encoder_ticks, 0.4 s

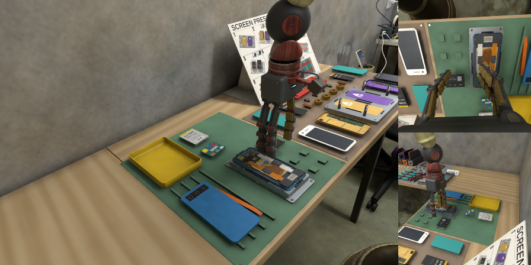R joints -13 28 39 94 -2 18 43, 522 114 56, 1 -1 -100, 46 89 0, 76. Torso joints 339. Camera 479 691 437, 34 -78 -52, -93 -35 -9
1897,2364,2497,3118,2029,2255,2533,76,339

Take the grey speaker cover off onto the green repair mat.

1788,2348,2503,3136,2050,2248,2622,76,339
